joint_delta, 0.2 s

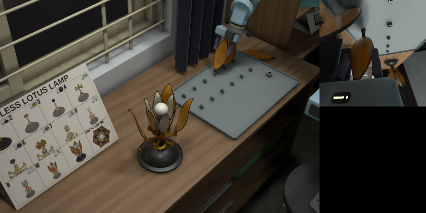R joints 15 55 34 103 -24 31 -77, 573 141 125, 0 35 -94, -100 2 1, 53. Torso joints 532. Base. Camera -189 1396 1139, 49 -55 -67, -73 -68 2

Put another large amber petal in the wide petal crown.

R504489507501501512497490 B500500500
